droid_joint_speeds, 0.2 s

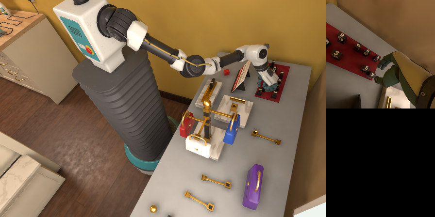R joints 21 42 52 14 -71 68, 386 -670 79, -2 17 -99, 6 -98 -17, 27, tips 15 26 125, 24 68 126, 6 68 126, -10 40 66, -22 39 60. Torso joints 457. Base. Camera -400 -808 930, 37 49 -79, 61 -77 -19

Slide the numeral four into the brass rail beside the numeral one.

[0.07, -0.03, -0.09, -0.03, 0.04, -0.04, 0.71, 0.000, 0.000, 0.000, 0.000, 0.000, 0.000, 0.000, 0.000, 0.000, 0.000, 0.000, 0.000, 0.000, 0.000, 0.000, 0.000, 0.000, 0.000, 0.00]
